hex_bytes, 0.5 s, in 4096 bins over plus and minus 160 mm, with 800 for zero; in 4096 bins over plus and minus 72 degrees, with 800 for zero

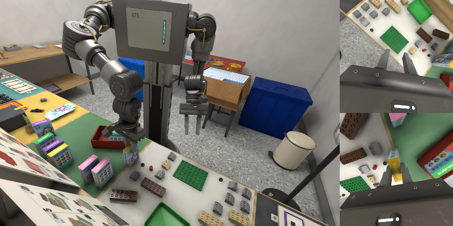R -121 501 449, 0 100 1, -83 -1 55, 24. L 131 433 496, 2 81 -59, -100 -1 -4, 36. Base. Camera 592, 5 57 82, 100 -8 0

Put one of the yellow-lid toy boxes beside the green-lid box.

80683E4948018017AACE3800800800800800800AB7800800800
